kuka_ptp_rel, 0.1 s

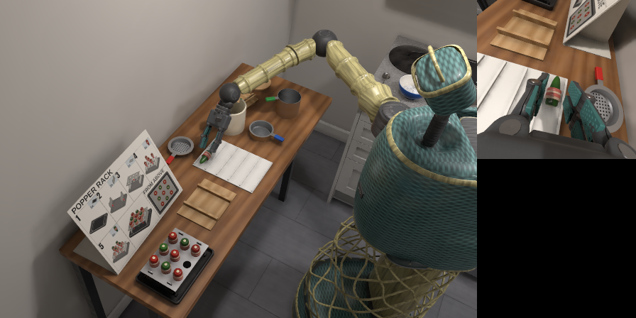R joints 93 73 76 109 -67 -41 142, 736 -323 74, 34 60 -72, 87 -49 0, 38. Torso joints 647. Base. Camera 716 1006 1464, -5 -67 -74, -100 1 6

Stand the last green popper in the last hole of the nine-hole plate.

PTP_REL {A1 -0.38, A2 -0.19, A3 -0.41, A4 -0.18, A5 -0.01, A6 0.67, A7 -0.39}
